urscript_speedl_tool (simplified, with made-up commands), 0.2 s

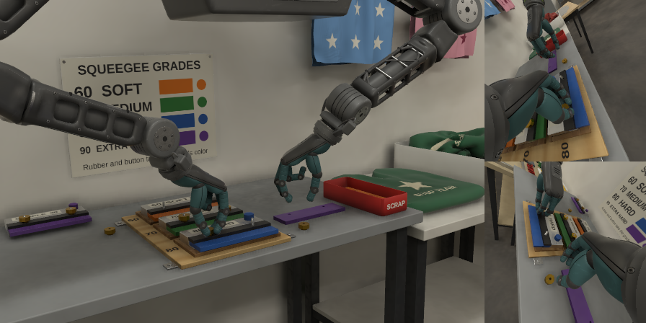R 115 309 1083, 0 100 0, -99 0 15, 31, tips 15 24 124, 24 70 126, 7 70 126, -10 40 65. L -75 335 960, 0 100 0, -74 0 -67, 11, tips 20 -35 123, 24 -57 124, 6 -63 125, -11 -43 56. Base. Camera 1236, -1 21 98, 100 3 0

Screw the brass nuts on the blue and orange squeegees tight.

right: speedl(in_tool([0.016, -0.043, -0.003, 0.00, 0.00, 0.00]), a=5)
right: rq_move(173)
right: set_thumb([0.000, 0.000, 0.000])
right: set_index([0.000, 0.000, 0.000])
right: set_middle([0.000, 0.000, 0.000])
right: set_ring([0.000, 0.000, 0.000])
left: speedl(in_tool([0.000, 0.000, 0.000, 0.00, 0.00, 0.00]), a=5)
left: rq_move(255)
left: set_thumb([0.000, 0.000, 0.000])
left: set_index([0.000, 0.000, 0.000])
left: set_middle([0.000, 0.000, 0.000])
left: set_ring([0.000, 0.000, 0.000])
set_base([0.000, 0.000, 0.00])
